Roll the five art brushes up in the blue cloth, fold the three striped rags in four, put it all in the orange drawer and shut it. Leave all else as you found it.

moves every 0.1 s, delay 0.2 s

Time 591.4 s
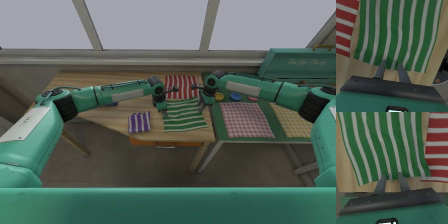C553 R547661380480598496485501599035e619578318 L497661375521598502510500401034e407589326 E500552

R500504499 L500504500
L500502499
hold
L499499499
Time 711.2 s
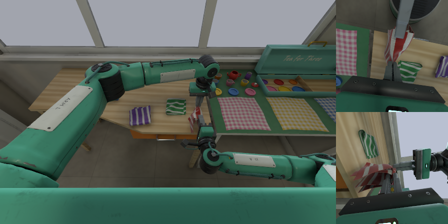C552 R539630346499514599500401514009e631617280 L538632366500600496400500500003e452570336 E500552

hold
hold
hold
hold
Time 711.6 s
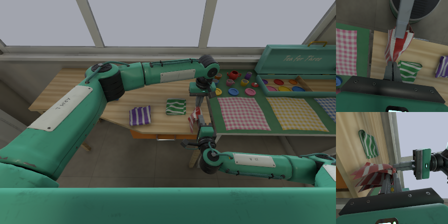C552 R539630346499514599500401514009e631617280 L538632366500600496400500500003e452570336 E500552

R499501500499499495500 L498500499500499497500
R497504500499499490500 L497502499500499494500
R495505500499498486500 L495504499500500492500
R493506500498498485500 L494505499500500491500e478508500
R493506500498497484500 L493505499500500491500
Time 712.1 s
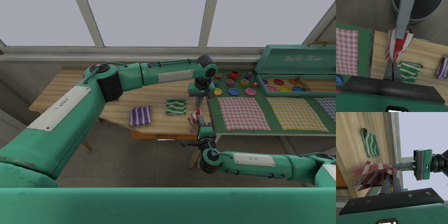C552 R538632346499515599491402515009e630617282 L538633366505600496400505499003e447572336 E500552

R492506500499497485500 L492504500500500491500
R491504500500498487500 L491503500500500493500
R489503500500499489500e489502512 L489503499500500495500
R486502499500498490500 L488502499500500496500
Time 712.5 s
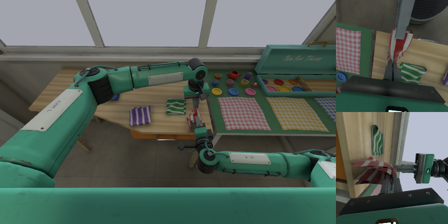C552 R535635347499517598468407516009e627618285 L535635367518598496402518499003e438576336 E500552

R485501499500498490500 L486501500500500496500
R484502499500498491500 L484501499500500496500
R483502499500499491500 L483502499500500497500
R483502499500499491500 L483503499500500497500
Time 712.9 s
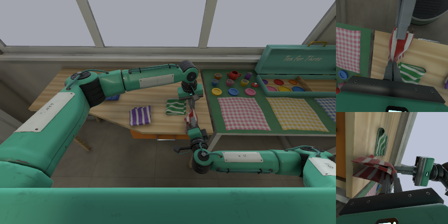C552 R530636347499518598454412515009e622620289 L530636367524597496403524499003e430578335 E500552

R483502500500498490500 L483503499500500497500
R483504500500498490500 L484504499500500496500
R483506499500498490500 L484505500500500495500
R483508499500498489500e483503512 L483507500500500495500
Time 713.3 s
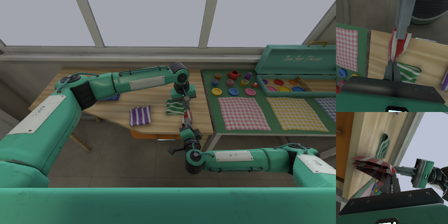C552 R523637347499518598442420514003e615622293 L523638367529596496404529499003e422581333 E500552

R483508500500498489500 L484508499500500495500
R483509500500498489500 L485510499500500495500
R485509499500498489500 L486509499500500495500e483507493
R491505498 L491505499
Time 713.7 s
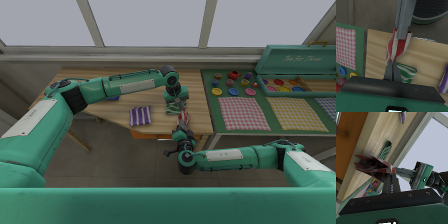C552 R516641347500518598430430512003e608624297 L517642367535593496406535499003e413585330 E500552

R497501499
R501500499500500500500 L500500499
hold
R500499499
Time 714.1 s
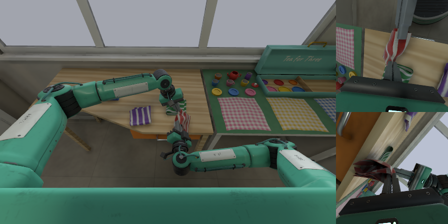C552 R514643347499518598426434512003e606625298 L514643367538593496407538499003e410586329 E500552

hold
hold
R499500499500500499500 L499500499
R494504499501499494500 L495504499501500498500
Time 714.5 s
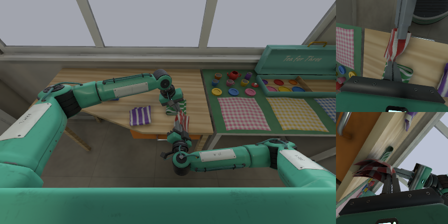C552 R514643347499518598426434512003e606625298 L514643367538593496407538499003e410586329 E500552

R488508499501498490500 L489508499501500496500
R485511499500498487500 L485511499500500494500
R484513499500498486500 L485512499500500494500
R485514500500497486500 L486513499500500494500
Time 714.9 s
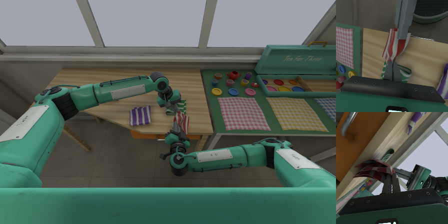C552 R509647347500518598417446510003e602626300 L510647367543590497410543499003e405589326 E500552

R485514500500497486500 L486512499500500494500
R486513499500498486500e483501509 L486513499500500494500
R487513499500498487500e483500509 L487513499500500494500
R488513499500498488500 L488512499500500495500
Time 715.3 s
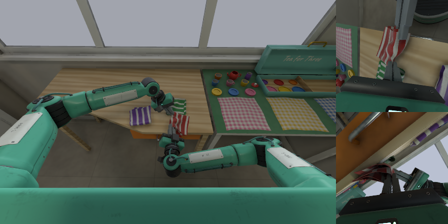C552 R503653347500517598407463506003e595627303 L504653367551586497414551499003e398594321 E500552

R489512499500498488500 L490510499500500495500
R490510499500498490500 L491508499500500496500
R492508500500498492500 L493508499500500497500
R495506499500499494500 L495505499501500498500
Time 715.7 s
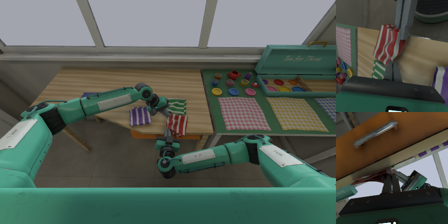C552 R499658347500517598403477504003e589627305 L500657367556583497417556499003e394598317 E500552

R497503499500499496500 L497503499500500498500
hold
hold
hold
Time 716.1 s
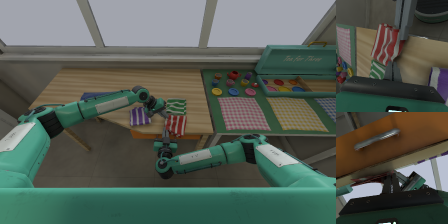C552 R498659347499517598401483502003e587627305 L499659367558581497419558499003e392599315 E500552

hold
hold
L501499499
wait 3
R501500499500500500504
R501499499500500500507
hold
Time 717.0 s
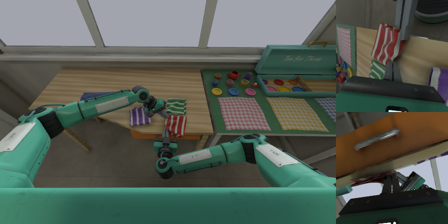C552 R497659347499517598401483502005e587627305 L499659367558581497418558499003e392599315 E500552

R501497500500500500505
R502497499
hold
R501498497
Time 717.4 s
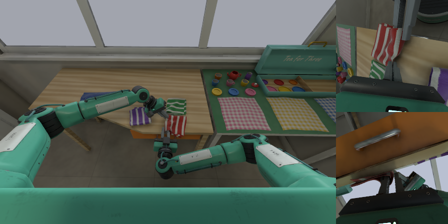C552 R498659347499517598401483502015e587627305 L499659367558581497418558499003e392599315 E500552

R500498495
R500498492
R500498489
R501499487
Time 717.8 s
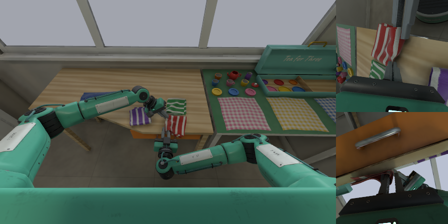C552 R498658345499518598401483502015e587627305 L499659367558581497418558499003e392599315 E500552

R501499485
R500499484
R500499485
R500499487
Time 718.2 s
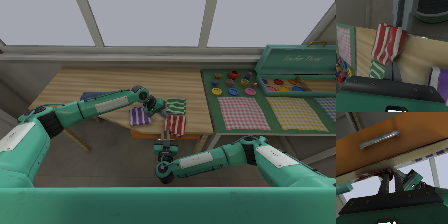C552 R498658340499518598401483502015e587629303 L499659367558581497418558499003e392599315 E500552

R500499488500500501500e500506493 L501499499500500500506
R500500490500501502500e501507492
R501500492499501504503 L500499499501500500506
R500500493499502507500
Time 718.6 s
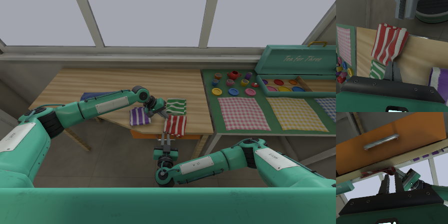C552 R498658335499518598402482503015e587632300 L499659367558581496419558499007e393599315 E500552

R500502492498503511500 L500499500500500500506
R500503492497503514500
R500503493496503515500 L500498499
R500503493496504516500 L498496499
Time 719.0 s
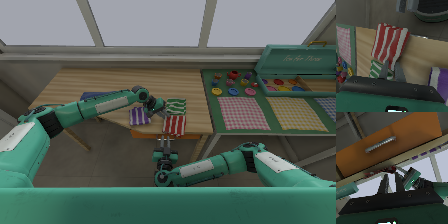C552 R498659332500521598405468507018e588634297 L499659367558581497419558499018e393599315 E500552

R500503493496504517500 L496493499500500501504
R500503494496504517500 L494490500
R500503495497504516503 L493488500
R500503495497504514500e502504493 L492488500
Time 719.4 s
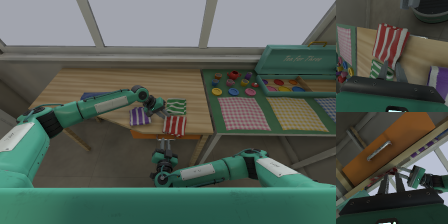C552 R498660330500526597414450514018e589638291 L498657367557582497418557499022e391598315 E500552

R500502496497503512500 L492488499500500500504
R500501497498502509500 L493490499e494493500
R500500498499501506500 L496492499e496494500
Le499498500
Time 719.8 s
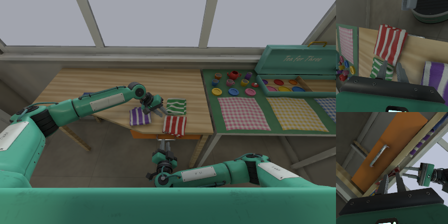C552 R498662329500531595426435521021e590640288 L494652367557582497418557499026e388595315 E500552

R501499499500500501500
L500500499
hold
L500499499500499500500
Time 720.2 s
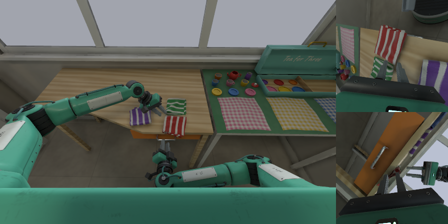C552 R498662328499531595429433521021e590640288 L494651367557582497418557499026e388595315 E500552

R500501500500501502500 L499499499500498500500
R499502501499502503503 L497499498499496501503
R499504501498502505500 L495498498498494501500
R499504501498502506500 L495497498497492502500
